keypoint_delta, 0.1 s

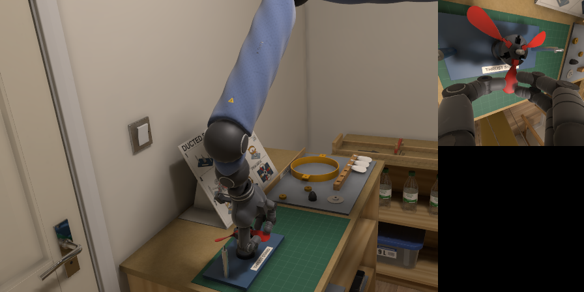R 51 612 941, 22 90 37, 51 -43 74, 16, tips 0 -21 159, 15 18 160, -15 18 160. Base. Camera 705, -3 35 94, 100 10 0

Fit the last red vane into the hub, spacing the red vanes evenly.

R500504501507494510492507488t500503499i500497499m500499499 B500500500
